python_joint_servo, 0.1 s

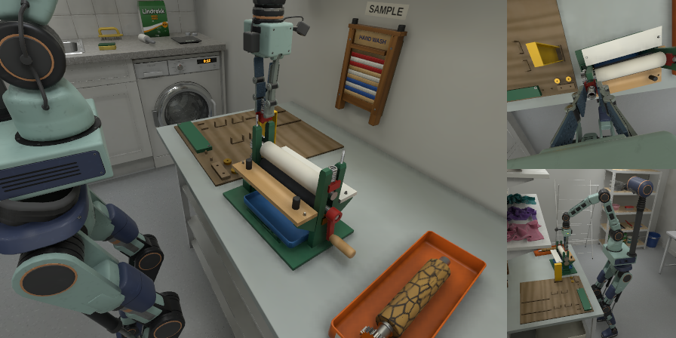R joints -1 19 -16 111 7 51 -24, 457 -93 269, 0 0 -100, 10 -100 0, 24. Torso joints 396. Base. Camera 121 -639 519, 41 72 -56, 88 -48 1
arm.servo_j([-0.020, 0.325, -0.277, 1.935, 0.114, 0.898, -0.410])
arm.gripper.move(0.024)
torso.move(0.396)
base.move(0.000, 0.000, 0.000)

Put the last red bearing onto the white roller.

arm.servo_j([-0.017, 0.336, -0.274, 1.944, 0.119, 0.879, -0.414])
arm.gripper.move(0.014)
